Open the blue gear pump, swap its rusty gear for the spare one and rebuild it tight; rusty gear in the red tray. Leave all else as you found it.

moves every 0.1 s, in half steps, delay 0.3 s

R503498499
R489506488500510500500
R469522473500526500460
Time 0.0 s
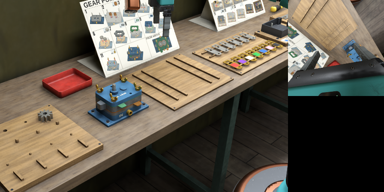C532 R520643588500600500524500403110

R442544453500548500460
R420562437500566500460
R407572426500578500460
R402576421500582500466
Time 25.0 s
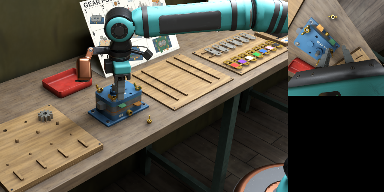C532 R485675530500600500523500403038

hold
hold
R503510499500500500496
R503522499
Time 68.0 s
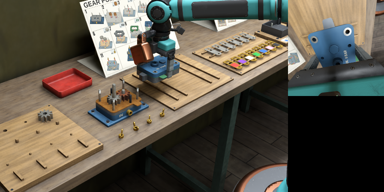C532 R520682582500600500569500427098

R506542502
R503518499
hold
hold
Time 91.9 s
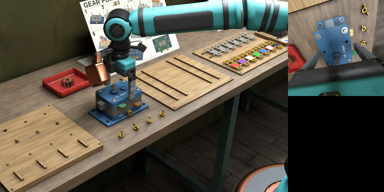C532 R486681549500600500569500428110

R611526428500412500460
R596572435500420500460
R577600448500436500475
R551608467500458500500
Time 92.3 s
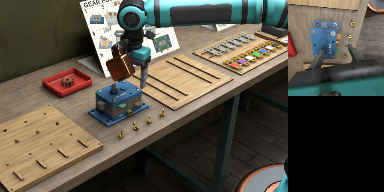C532 R498672540500600500590500457069

R531596483498476499500
R515562492
R507530498
hold
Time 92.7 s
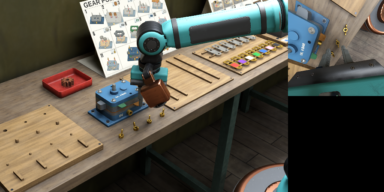C532 R510688532500600501600501491034

hold
hold
R502512501
R502528501
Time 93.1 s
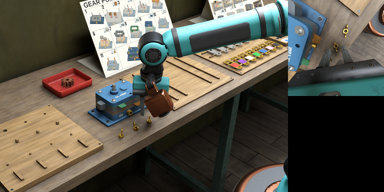C532 R511694532500600500600500494034

R502540501
R502540501
R502526501
hold
hold
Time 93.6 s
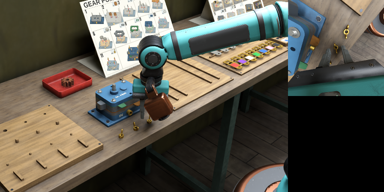C532 R511698532500600500600500494034

R503498499
R503498499500500500466
hold
hold
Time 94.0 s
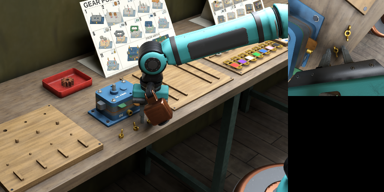C532 R511702532500600500600500494034

hold
R502482501
R500454500
R496420507500498500500
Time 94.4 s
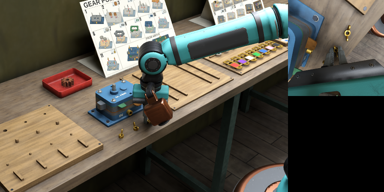C532 R511702532500600500600500494015

R490390516500494500500
R478378533500490500500
R465382554502484501500
R448404578502476501500
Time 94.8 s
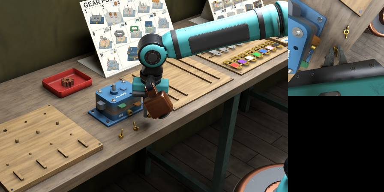C532 R511694533500600500600500495015

R435430598502470501500
R425460610500468500500
R421486615500466500500
R430512601502470501500
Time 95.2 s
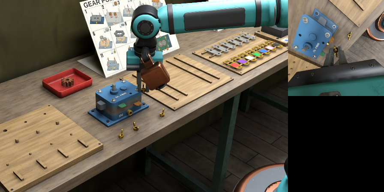C532 R504675542500600500600500505015

R449536576502476501500
R471542547
hold
R497512508502498501500
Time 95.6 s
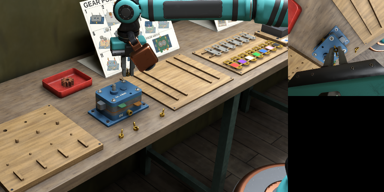C532 R491673560500600499597500524015

hold
hold
hold
R501500498
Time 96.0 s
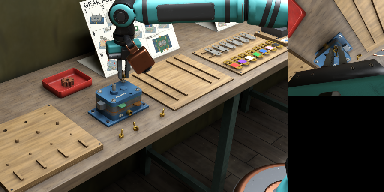C532 R488678564500600500596500528015

R501504498
R503508499
R503510499
R503508499
R503506499500508500500
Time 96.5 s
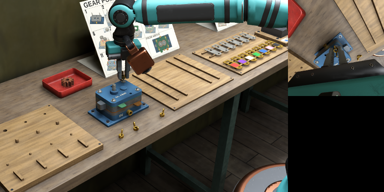C532 R488679564500600500596500528015

R501502498500546500500
R501500498500590500500
R501500498500622500500
R501500498500636500500
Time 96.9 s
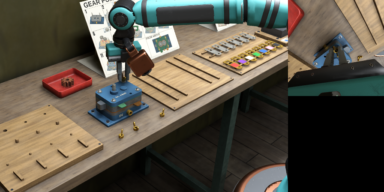C532 R488681564500600500596500527015

R501500498499642502500
R501500498499642502500
R501500498501642503500
R501498498502634501500
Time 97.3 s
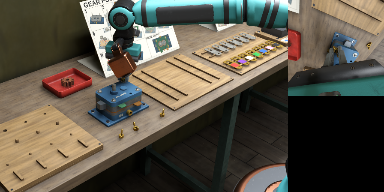C532 R488681564501600500591499458015

R501494498502596501500
R501490498501552503500
hold
hold
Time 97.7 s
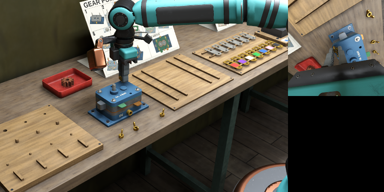C532 R489681564501600500541500409015

hold
hold
R501486498499500502523
R500482500
